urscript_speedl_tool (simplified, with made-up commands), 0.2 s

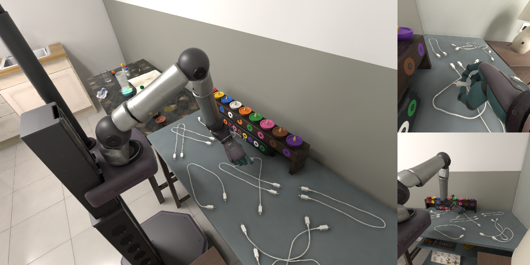R 130 746 631, 53 85 -4, 15 -14 -98, 1, tips 18 35 107, 23 57 109, 7 45 62, -10 43 56, -22 42 51. Base. Camera 801, -9 65 75, 99 13 0

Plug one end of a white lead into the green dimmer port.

speedl(in_tool([0.044, -0.102, 0.050, 0.47, 0.16, -0.92]), a=5)
rq_move(254)
set_thumb([0.005, 0.005, -0.005])
set_index([0.003, -0.005, -0.004])
set_middle([0.000, 0.000, 0.000])
set_ring([0.000, 0.000, 0.000])
set_little([0.000, 0.000, 0.000])
set_base([0.000, 0.000, 0.00])
